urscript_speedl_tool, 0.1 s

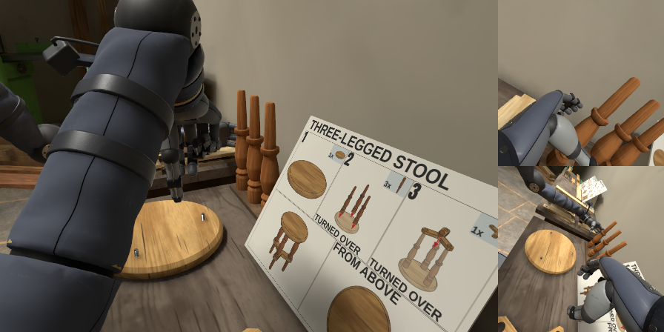R -95 195 444, 0 100 0, -1 0 100, 60, tips 15 9 124, 24 84 126, 6 84 125, -10 40 66, -22 39 60. L -34 293 918, 67 13 -73, -74 13 -66, 96, tips 17 31 114, 21 -91 125, 4 -91 125, -12 -92 121, -27 -90 109. Base. Camera 437, -1 37 93, 100 2 0

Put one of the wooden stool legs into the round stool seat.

speedl(in_tool([0.000, 0.000, 0.000, 0.00, 0.00, 0.00]), a=5) # right
rq_move(95) # right
set_thumb([0.000, 0.000, 0.000]) # right
set_index([0.000, 0.000, 0.000]) # right
set_middle([0.000, 0.000, 0.000]) # right
set_ring([0.000, 0.000, 0.000]) # right
set_little([0.000, 0.000, 0.000]) # right
speedl(in_tool([-0.003, -0.002, 0.181, 0.00, 0.00, 0.00]), a=5) # left
rq_move(0) # left
set_thumb([0.000, 0.000, 0.000]) # left
set_index([0.000, 0.000, 0.000]) # left
set_middle([0.000, 0.000, 0.000]) # left
set_ring([0.000, 0.000, 0.000]) # left
set_little([0.000, 0.000, 0.000]) # left
set_base([0.000, 0.000, 0.00])
